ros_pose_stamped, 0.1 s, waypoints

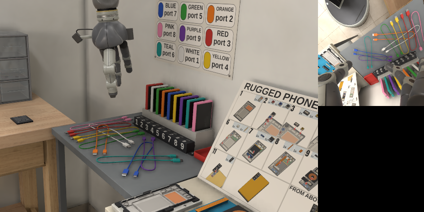R 507 -149 234, 8 -9 -99, 83 56 2, 94, tips 0 -66 176, 30 125 157, 0 51 178, -30 125 157. Base. Camera -263 -810 473, 80 53 -29, 56 -83 4
pose: {position: {x: 0.5067, y: -0.1486, z: 0.2344}, orientation: {x: 0.470, y: 0.881, z: -0.020, w: 0.055}}
gripper: {position: 0.0936}
thumb: {thumb_x: 0.0000, thumb_y: -0.0656, thumb_z: 0.1764}
index: {index_x: 0.0303, index_y: 0.1247, index_z: 0.1566}
middle: {middle_x: 0.0000, middle_y: 0.0513, middle_z: 0.1780}
ring: {ring_x: -0.0303, ring_y: 0.1247, ring_z: 0.1566}
base: {forward: 0.0000, left: 0.0000, turn_left: 0.000}

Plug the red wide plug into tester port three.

pose: {position: {x: 0.5092, y: -0.1320, z: 0.2313}, orientation: {x: 0.526, y: 0.848, z: -0.031, w: 0.063}}
gripper: {position: 0.0808}
thumb: {thumb_x: 0.0000, thumb_y: -0.0588, thumb_z: 0.1763}
index: {index_x: 0.0303, index_y: 0.1247, index_z: 0.1564}
middle: {middle_x: 0.0000, middle_y: 0.0430, middle_z: 0.1730}
ring: {ring_x: -0.0303, ring_y: 0.1247, ring_z: 0.1564}
base: {forward: -0.0002, left: 0.0000, turn_left: 0.000}
